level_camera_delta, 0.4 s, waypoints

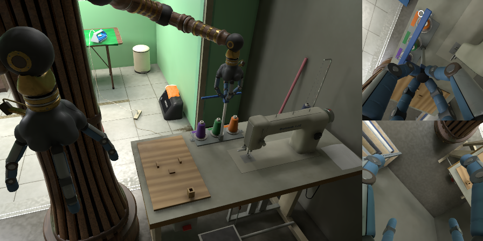R -253 457 418, 0 100 0, 90 0 45, 195, tips 0 -110 179, 109 0 179, 0 109 179, -109 0 179. L 259 701 1176, 0 100 0, 100 0 3, 21, tips 0 20 179, 20 1 179, 0 -21 178, -21 0 178. Base. Camera 1010, 2 60 80, 100 -3 0

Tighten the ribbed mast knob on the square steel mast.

R500500500500500500500 L500500500500489500504t500502500i503500500m500498500r498500500 B500500500
